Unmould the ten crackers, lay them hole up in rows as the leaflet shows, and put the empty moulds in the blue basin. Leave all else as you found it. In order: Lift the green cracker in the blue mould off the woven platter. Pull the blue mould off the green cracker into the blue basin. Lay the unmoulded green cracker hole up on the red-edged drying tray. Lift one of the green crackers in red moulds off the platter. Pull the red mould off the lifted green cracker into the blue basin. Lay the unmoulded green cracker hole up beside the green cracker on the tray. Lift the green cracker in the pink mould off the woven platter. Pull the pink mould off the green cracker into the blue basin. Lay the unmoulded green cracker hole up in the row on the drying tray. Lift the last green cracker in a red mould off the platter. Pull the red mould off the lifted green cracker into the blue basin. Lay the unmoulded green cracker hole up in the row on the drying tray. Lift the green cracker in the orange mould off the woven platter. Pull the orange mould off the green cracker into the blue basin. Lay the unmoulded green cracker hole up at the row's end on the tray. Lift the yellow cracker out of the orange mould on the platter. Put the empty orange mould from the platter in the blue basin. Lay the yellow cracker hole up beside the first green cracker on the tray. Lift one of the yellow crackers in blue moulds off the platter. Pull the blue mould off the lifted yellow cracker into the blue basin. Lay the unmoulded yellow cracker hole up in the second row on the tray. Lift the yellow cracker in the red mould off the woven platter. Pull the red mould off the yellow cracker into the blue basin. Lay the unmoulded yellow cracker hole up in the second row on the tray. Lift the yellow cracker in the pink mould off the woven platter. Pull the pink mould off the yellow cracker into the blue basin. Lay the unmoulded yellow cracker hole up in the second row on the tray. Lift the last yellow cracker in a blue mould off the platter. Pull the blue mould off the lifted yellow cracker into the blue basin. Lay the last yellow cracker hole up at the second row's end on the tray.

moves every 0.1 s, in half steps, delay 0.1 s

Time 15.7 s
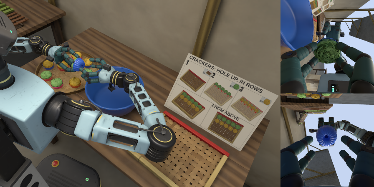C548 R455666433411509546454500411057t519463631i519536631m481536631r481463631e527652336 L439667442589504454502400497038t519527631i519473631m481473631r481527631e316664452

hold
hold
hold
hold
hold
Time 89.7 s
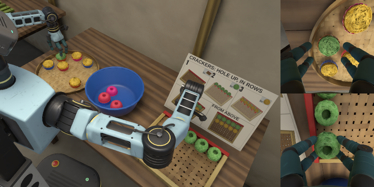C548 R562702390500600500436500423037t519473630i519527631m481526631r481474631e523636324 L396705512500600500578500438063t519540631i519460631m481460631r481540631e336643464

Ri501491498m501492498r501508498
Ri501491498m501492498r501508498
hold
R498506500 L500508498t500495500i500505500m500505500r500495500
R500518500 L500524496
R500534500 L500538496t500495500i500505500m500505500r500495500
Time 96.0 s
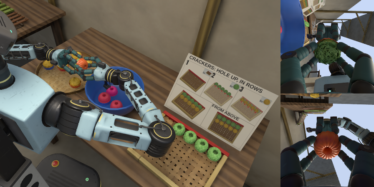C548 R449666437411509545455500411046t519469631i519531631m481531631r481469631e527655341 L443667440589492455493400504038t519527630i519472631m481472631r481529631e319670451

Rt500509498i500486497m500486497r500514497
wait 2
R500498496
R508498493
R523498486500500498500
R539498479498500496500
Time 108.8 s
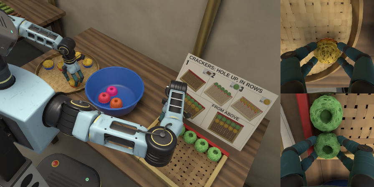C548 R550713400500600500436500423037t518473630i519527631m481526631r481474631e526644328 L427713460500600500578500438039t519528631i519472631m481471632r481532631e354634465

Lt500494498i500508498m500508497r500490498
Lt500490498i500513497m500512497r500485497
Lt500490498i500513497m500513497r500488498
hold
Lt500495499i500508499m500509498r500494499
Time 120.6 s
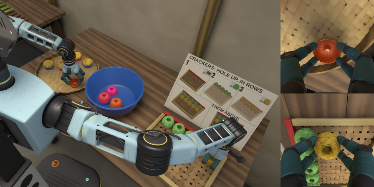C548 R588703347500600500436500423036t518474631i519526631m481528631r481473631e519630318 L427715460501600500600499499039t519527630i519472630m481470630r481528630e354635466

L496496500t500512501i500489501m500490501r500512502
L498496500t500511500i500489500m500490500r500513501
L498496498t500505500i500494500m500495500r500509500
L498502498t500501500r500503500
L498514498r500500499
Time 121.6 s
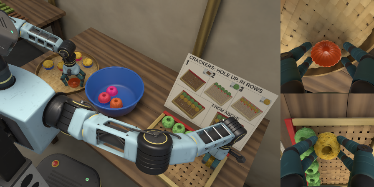C548 R588703348500600500436500423036t518474631i519526631m481528631r481473631e519630318 L426717460500600500600500498064t519540631i519460631m481460631r481540631e354636466

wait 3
Lt500495500i500505500m500505500r500495500
hold
Lt500495500i500505500m500505500r500495500
Lt500495500i500505500m500505500r500495500
Lt500495500i500505500m500505500r500495500
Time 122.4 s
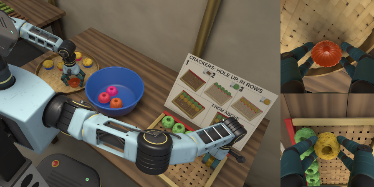C548 R588703348500600500436500423036t518474631i519526631m481528631r481473631e519630318 L427717460500600500600500498054t519535631i519464631m481464631r481535631e355636466

Lt500495500i500505500m500505500r500495500
Lt500495500i500505500m500505500r500495500
Lt500499500i500501500m500501500r500499500
Lt500497499i500506499m500506499r500494499
Lt500493499i500511498m500512498r500489498
hold
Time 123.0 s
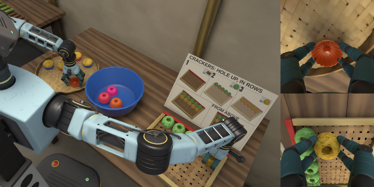C548 R588703348500600500436500423036t518474631i519526631m481528631r481473631e519630318 L427717460500600500600500498045t519530631i519469631m481468631r481531631e355636466

Lt500494499m500510498r500490498
hold
hold
L498486498500502500500
L498470498500504498500
L498436498502512496500e486464495
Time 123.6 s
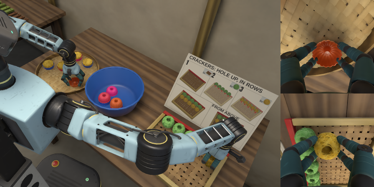C548 R588703348500600500436500423036t518474631i519526631m481528631r481473631e519630318 L427716460500600500600500498041t519528631i519471631m481470631r481529631e354636466

L498404498506522494500
L502382498508532493500
L510378495509540491500
L525390492509542491500
L541406487509544489500
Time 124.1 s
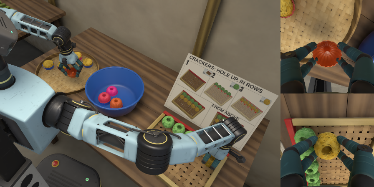C548 R588703348500600500436500423036t518474631i519526631m481528631r481473631e519630318 L428696460506600505598496478041t519528631i519471631m481471631r481529631e350627464

L557426484509544489500
L567444481509544489500
L577464478509544489500
L582482476509544489500
L586496475509544489500
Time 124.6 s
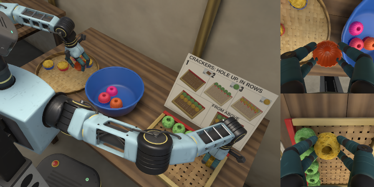C548 R588703348500600500436500423036t518474631i519526631m481528631r481473631e519630318 L441683456515599508585492448041t519528631i519471631m481471631r481529631e356622462

L588502475511544487500e569506491
L590504475511544487500e569504487
L592504473511542487500e569510485
L590504473511542487500e571514483
L590506475511544487500
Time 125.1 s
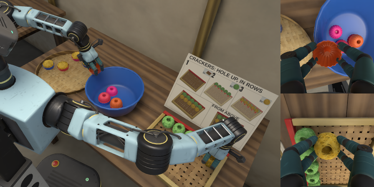C548 R588703348500600500436500423036t518474631i519526631m481528631r481473631e519629318 L461683451524597509564491424041t519528631i519471631m481471631r481529631e370623460

L590504475509544487500
L590506475509544487500
L589516477509540487500
L587530481509534489500
L579558490507524491500
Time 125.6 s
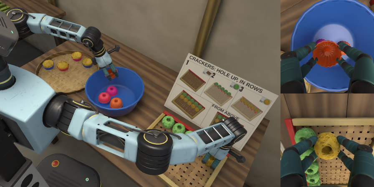C548 R588703348500600500436500423036t518474631i519526631m481528631r481473631e519629318 L481685446534594505537492407041t519528631i519471631m481471631r481529631e385628456

L572588497504514494500
L558612504
L544622505
L526614504502500498500
L512596501
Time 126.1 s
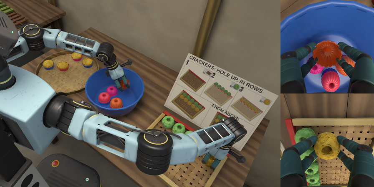C548 R588703348500600500436500423036t518474631i519526631m481528631r481473631e519629318 L495704446537593504528493404041t519528631i519471631m481471631r481529631e397640449

L502566500
L498540500
hold
L496506500
hold
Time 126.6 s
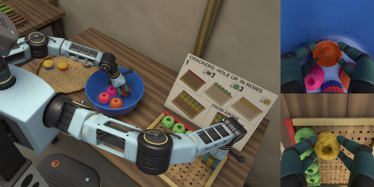C548 R588703348500600500436500423036t518474631i519526631m481528631r481473631e519629318 L496716446537593504528493404041t519528631i519471631m481471631r481529631e400647446

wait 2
Lt500498499i500504499m500504499r500496499
Lt500499500i500499500m500499500r500499500
L498494498t500502500i500498500m500498500r500502500
L498490498t500504500i500496500m500496500r500504500
L496480498t500511500i500490500m500490500r500511500
L494464498t500513500i500488500m500488500r500513500
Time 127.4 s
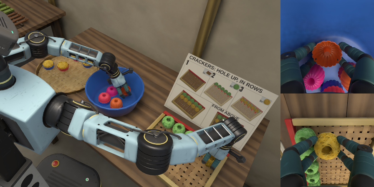C548 R588703348500600500436500423036t518474631i519526631m481528631r481473631e519629318 L496715446537593505528493404048t519532631i519468631m481467631r481532631e400647446

L488432499t499508500i500492500m500492500r500508500
L478400498m500497500
L461380493
L443376494
L424394506498496504500
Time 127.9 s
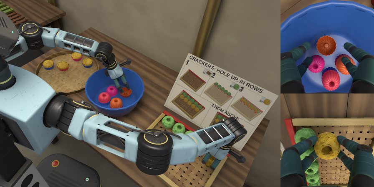C548 R588703348500600500436500423036t518474631i519526631m481528631r481473631e519629318 L492698445538593505528494404067t518542631i519459631m481458631r481541631e396639450

L411420519497490508500
L398452534495484510500
L391476546493478515500
L386490553493476515500e420478530
L384496557491474517500
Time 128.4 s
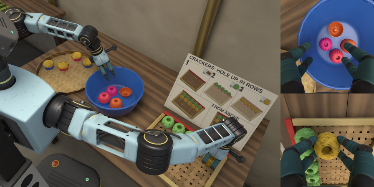C548 R588703348500600500436500423036t518474631i519526631m481528631r481473631e519630318 L473685451532595506538493408067t518542631i519458631m481458631r481541631e381629458

L384496559491474517500
L390500563491474517500
L409508575493474517500
L431520590493474519500
L452528606493474519500
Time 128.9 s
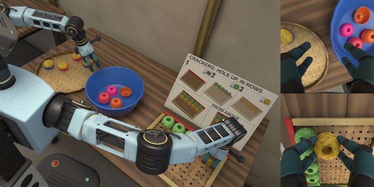C548 R588703348500600500436500423036t518474631i519526631m481528631r481473631e519630318 L451685465521598506555493416067t518542631i519458631m481458631r481541631e364627463

L465534615493476517500
L471536619493476515500
L471540617493476515500
L464554607495474516500
L459568593495474516500
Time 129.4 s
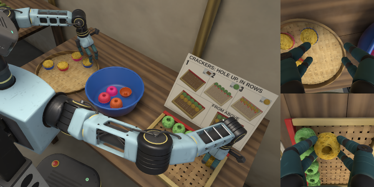C548 R588703348500600500436500423036t518474631i519526631m481528631r481473631e519630318 L444692489508600502569496428067t518542631i519458631m481458631r481541631e366632464

L459572569497478512500
L463566547499484510500
L474544526500490506500
hold
hold
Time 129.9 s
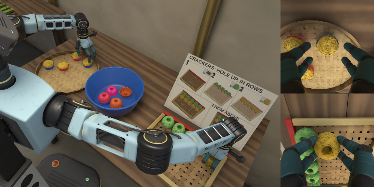C548 R588703348500600500436500423036t518474631i519526631m481528631r481473631e519630318 L437705501500600500578500438067t518542631i519458631m481458631r481541631e371639463

hold
hold
R498510500 L498514498t500495500i500505500m500505500r500495500
R496526500 L500530498
R496540500 L500544498t500495500i500505500m500505500r500495500
R496546498 L500544498t500495500i500505500m500505500r500495500
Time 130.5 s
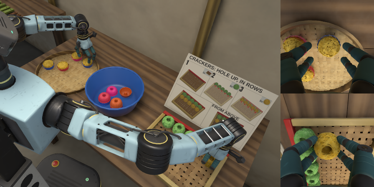C548 R588704348500600500436500423036t518474631i519526631m481528631r481473631e519630318 L437707501500600500578501438060t518538631i519461631m481461631r481539631e371641463

R498538498 L498530498t500495500i500505500m500505500r500495500
R498526498 Lt500495500i500505500m500505500r500495500
R496518500 L496504498500500498500t500495500i500505500m500505500r500495500
R496512498 Lt500495500i500505500m500505500r500495500
R498510500 Lt500495500i500505500m500505500r500495500
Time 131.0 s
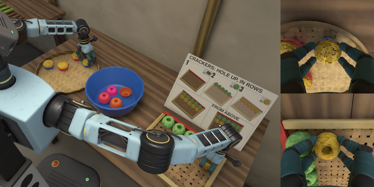C548 R588712348500600500436500423036t518474631i519526631m481528631r481473631e521632319 L437714501500600500578500438047t518531631i519468631m481468631r481532631e372644463

R498506498 Lt500495500i500505500m500505500r500495500
Lt500498499i500503499m500503499r500497499
Lt500495499i500508498m500508498r500492498
Lt500492498i500514497m500514497r500487497
Li500514497m500514497r500486497
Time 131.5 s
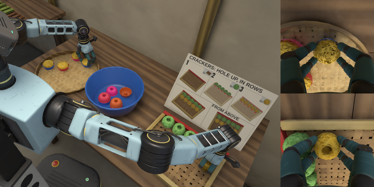C548 R588714348500600500436500423036t518474631i519526631m481528631r481473631e521633319 L437714501500600500578500438041t518528631i519471631m481470631r481529631e372644463

hold
Li500512497
R498498500
Rt500505499i501491498m501490498r501510498 L498496498
Rt500502499i500497499m500497499r500503499 L498484498
R496494498t500499500i500501500m500501500r500499500 L498466498498500496500
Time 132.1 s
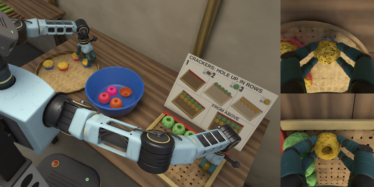C548 R588714348500600500436500423037t519473631i519526631m481528631r481473631e521633319 L437713501500600500578500438038t518527631i519472631m481471631r481529631e372644463

R496486496t500497500i500503500m500503500r500497500 L498440494493500488500
R494472496502500502500t500495500i500505500m500505500r500495500 L497422488489498481500
R488448503505500508500t500490500i500510500m500509500r500491500 L496424478484496475500
R477428512509498515500t500493500i500508500m500506500r500493500 L498436468482496471500e444478508
R450428530514496523500i500505500m500503500r500496500 L499450460480498469500
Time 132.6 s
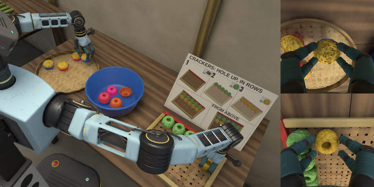C548 R587709348498600502436500423052t519465631i519534631m481535631r481466631e520632319 L438701499511599494579487439038t518527631i519472631m481471631r481529631e366639465

R421440548518496527500 L499456458480498469500
R398454562520496529500 L496462454478498470500
R389462569520496531500 L496464452477496468500
R383466571521496533500 L494468448479496467500
R383468571521496533500e484494479 L494470448480496469500
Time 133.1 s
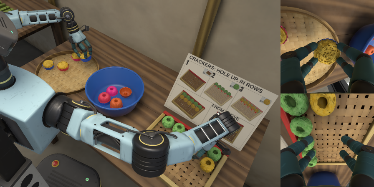C548 R569697359479597514439498421057t519464631i519536631m481536631r481464631e517626315 L438692489533592480574462445038t518527631i519472631m481471631r481529631e353638466

R383468573521496533500 L494470446480498469500
R383468573521496533500 L494472446480498469500
R381468573521494533500 L494472446479496467500
R381468573521494533500 L492472448479496467500
R381468573520496531500 L492472446479496467500
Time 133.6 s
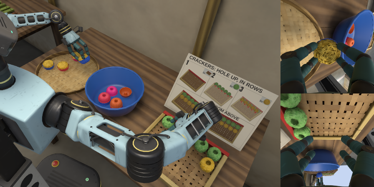C548 R545691375458587526442496418057t519464631i519537631m481536631r481464631e513625311 L438686478553579469564439453038t518527631i519472631m481471631r481529631e340642465

R381468573520496531500 L494474446480498469500
R381470573521496533500 L494474446480498469500
R383470573521496533500 L494474446479498467500
R383470575521496533500 L494474446477498468500
R383468575521496533500 L494474446479498467500
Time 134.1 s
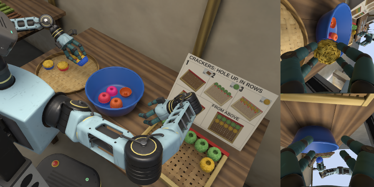C548 R521684391440572535446496416057t519464631i519537631m481536631r481464631e513625310 L437680467569560460549420465038t518527631i519472631m481471631r481529631e328648462

R381468573521496533500 L496474446480496469500
R381468573521496533500 L496474446480496469500
R381470573520498531500 L496474446480498469500
R381470573520498531500 L494474446479498467500
R381470575520498531500 L496474444479498467500
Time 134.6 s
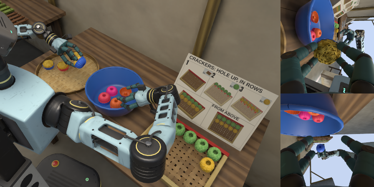C548 R496678407425551542449496414057t519464631i519537631m481536631r481464631e516629312 L437674456581537455530407479038t518527631i519472631m481471631r481529631e320654457

R381468573523496532500 L496474444479498467500
R381468573523496532500 L498476446479498467500
R381470573521496533500 L502478450480496469500
R381470573520498531500 L515482455480496469500e501542486
R383470571518498531500 L527488462480496469500e517550493
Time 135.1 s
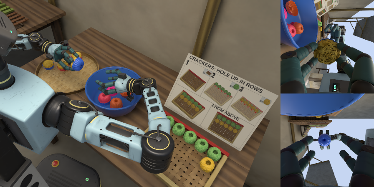C548 R472671423415527545453498412057t519463631i519537631m481536631r481464631e523638322 L437668444588511453508401493038t518527631i519472631m481471631r481529631e315661452

R400472560516498527500 L532494471484498473500
R421478546514498521500 L531496480486498479500
R452484528 L519498489
R475492512
hold
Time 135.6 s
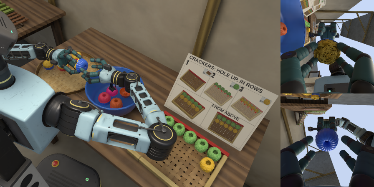C548 R455666434411509545455500411057t519463631i519537631m481536631r481464631e527651337 L443667440589492455493400504038t518527631i519472631m481471631r481529631e319670451

L498498498500500498500
L498498498
hold
hold
R475500510t500505500i500495500m500495500r500505500
R457502519e503518540
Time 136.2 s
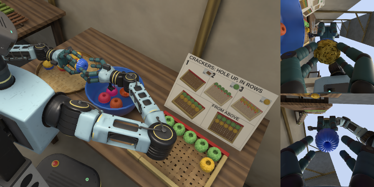C548 R455666434411509545455500411057t519463631i519537631m481536631r481464631e527651337 L443667440589491455492400504038t518527631i519472631m481471631r481529631e319671451

R459502519t500505500i500495500m500495500r500505500
R477502512t500505500i500495500m500495500r500505500
Rt500501500i500495500m500495500r500505500
Ri500501500m500501500r500505500
Rt500503499i500496499m500496499r500504499
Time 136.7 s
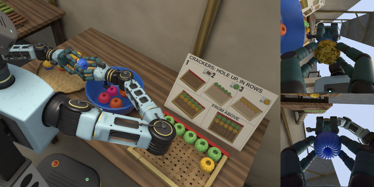C548 R449666437411509545455500411047t519469631i519532631m481531631r481470631e528653342 L443667440589491455492400504038t518527631i519472631m481471631r481529631e319671451

Rt500507499i500491499m500491499r500508499
Rt500510498i500485497m500485497r500513497
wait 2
R500498496
R508498493t500507499
R521498488500500498500
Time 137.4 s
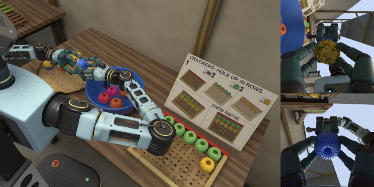C548 R449666436411509545455500411042t519471630i519530631m481529631r481472631e528653342 L443667440589491455492400504038t518527631i519472631m481471631r481529631e319671451

R537498483498500496500
R543504487495500486500
R542512493488500477500
R534520503483500467500
R527524512481500463500
